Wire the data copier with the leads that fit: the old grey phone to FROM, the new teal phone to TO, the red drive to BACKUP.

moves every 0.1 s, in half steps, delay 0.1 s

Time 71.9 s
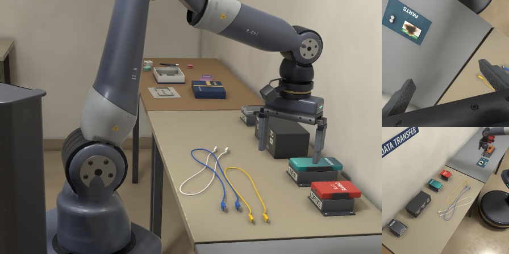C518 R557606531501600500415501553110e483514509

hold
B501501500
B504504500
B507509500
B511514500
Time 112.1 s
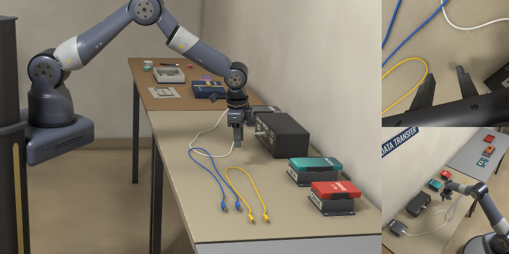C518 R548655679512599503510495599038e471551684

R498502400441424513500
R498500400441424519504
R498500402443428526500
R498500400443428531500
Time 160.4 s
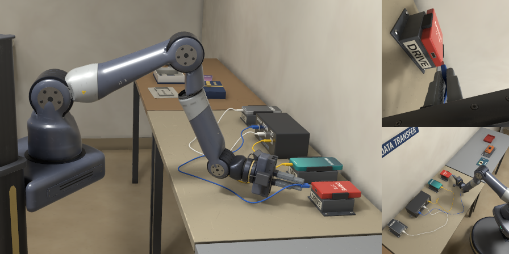C518 R585659610594510467512401502008e501574627

R506510503
hold
R497498500
hold
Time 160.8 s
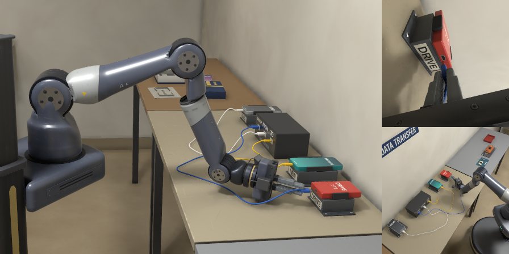C518 R586661610594510467512401502008e501576627

hold
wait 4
R501498501
R504498504
R506500505
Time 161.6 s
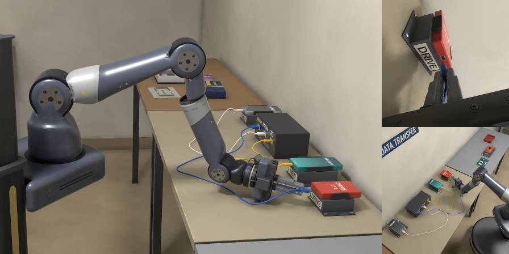C518 R586661610594510467512401502008e501576627

R507500507500502500500
R507498504
R506498500
R505498494
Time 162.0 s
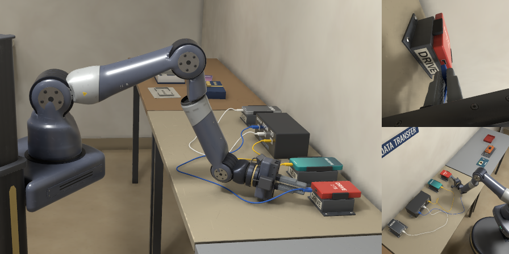C518 R588661611594510466512401502008e501577628

R505498494
R506498497
R507500498501500499500
R510500501501500496500
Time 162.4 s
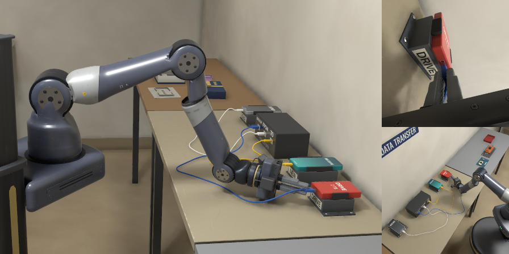C518 R589661611594510466511401502008e501577628

R514500502503500494500
R517500502501500496500
R516500501500498494500
R518500501
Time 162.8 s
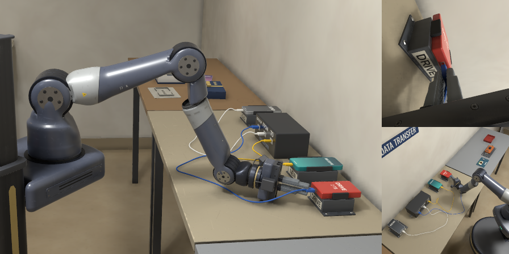C518 R590661611594507466508400501008e502580628

R521500501
R524500504
R526498502
R523498502
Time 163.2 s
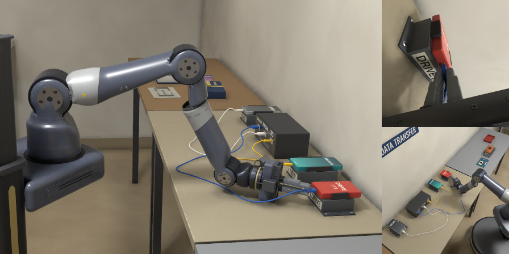C518 R591661611594506466507400501008e502581628

hold
hold
R506498500
R494498497
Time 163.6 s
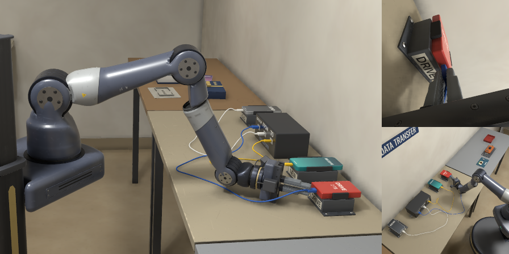C518 R591661611594506466507400501008e502580628

R491498497
hold
hold
R496498499500502497512
hold
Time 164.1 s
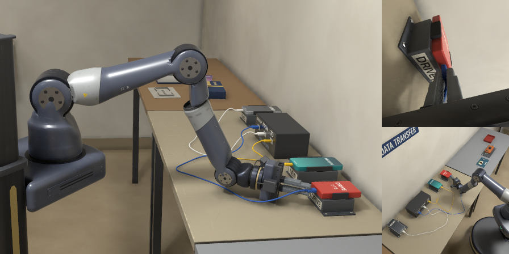C518 R591661611594506467507400501008e502580628

hold
R497500500500500500500
hold
hold
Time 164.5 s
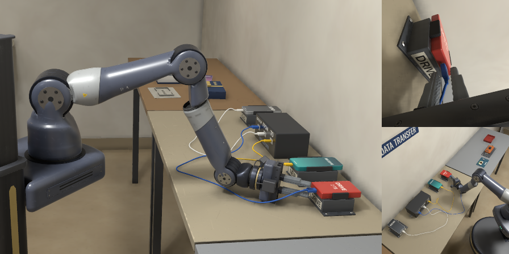C518 R591661611594506466506400500020e502580628

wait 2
R483496512500500500504
R470486524500500500508
R464456521
R464430510500500500508
R458416501
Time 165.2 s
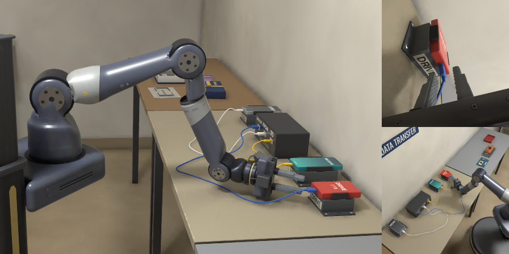C518 R585655615594506466506400500032e499570631

R448416497500500500517
R433420492
R420426485500502500525
R415430483
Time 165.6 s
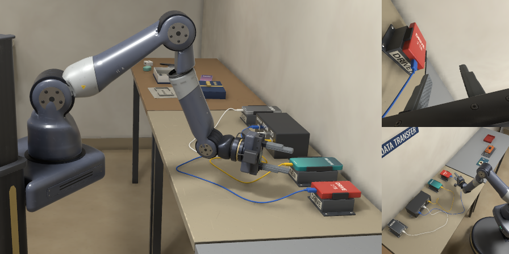C518 R572638614594506467507400500058e490552630

R419434484
R449458490500500497500
R483486495
hold
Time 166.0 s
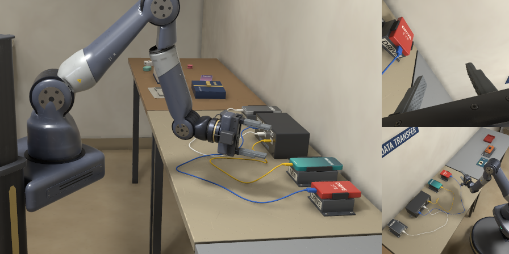C518 R558627611594506466506400500070e482542629

R500500500
hold
hold
hold
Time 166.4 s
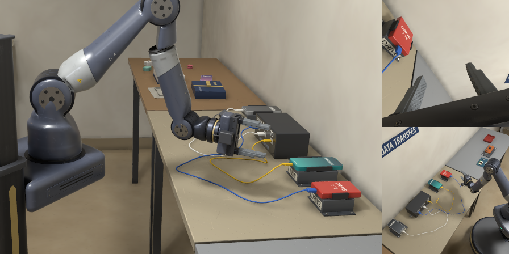C518 R559627611594506466506400500070e483542629

hold
hold
hold
hold
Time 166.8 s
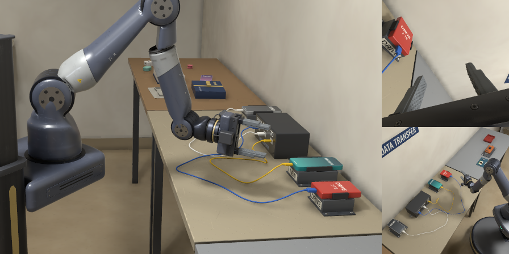C518 R559627611594505466506400500070e483542629

hold
hold
hold
hold
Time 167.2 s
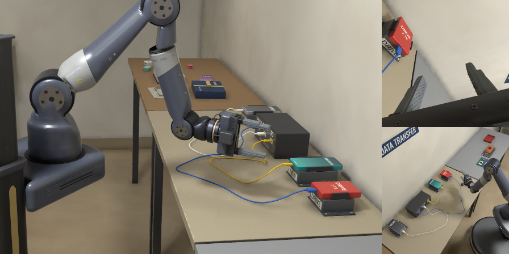C518 R559627611594505466506400500070e483542629

done
